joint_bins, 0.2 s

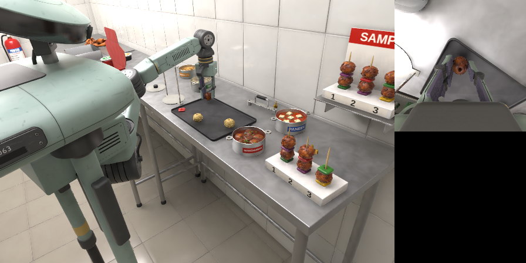R joints -50 104 80 68 81 104 143, 816 156 45, 0 0 -100, 29 -96 0, 32. Torso joints 589. Base. Camera -48 -569 536, 62 59 -52, 64 -76 -10

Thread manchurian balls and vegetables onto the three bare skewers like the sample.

128 134 122 138 121 133 116 63 128 128 128 128
